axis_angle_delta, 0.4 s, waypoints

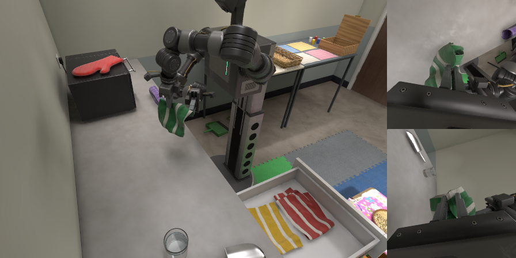R 414 241 1156, 58 82 0, 0 0 100, 19. L 501 204 1200, -1 -14 -99, -65 -76 11, 5. Camera 772 1011 1739, -34 -70 -63, -90 43 0

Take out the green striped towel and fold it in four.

right position: 0.0 0.0 0.0; gripper: 0.7
left position: 0.0 0.0 0.0; rotation: 0.04 0.07 -1.00 0.1; gripper: 0.3
